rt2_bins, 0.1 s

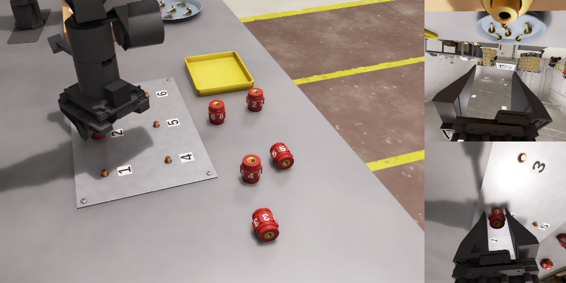R 263 -184 21, -1 0 -100, 74 67 -1, 40. L 358 296 106, 89 -6 -46, 10 99 7, 75. Camera 395 -759 435, 8 78 -63, 99 -12 -2

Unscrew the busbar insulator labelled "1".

0 129 128 128 128 128 88 118 128 128 128 128 128 128 0
